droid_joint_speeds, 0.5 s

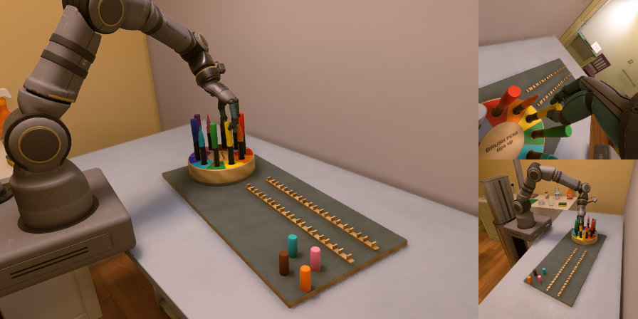R joints -2 29 27 92 131 -80 -55, 493 68 171, 1 0 -100, 17 -99 0, 11, tips 13 26 104, 18 48 105, 4 52 105. Torso joints 552. Base. Camera 63 -745 474, 44 80 -40, 86 -51 -7

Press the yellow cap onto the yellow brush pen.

[0.01, -0.03, 0.01, -0.05, 0.02, -0.06, -0.06, 0.60, 0.000, -0.018, 0.000, 0.000, 0.026, 0.000, 0.000, 0.020, 0.000, 0.000, 0.000, 0.000, 0.000]
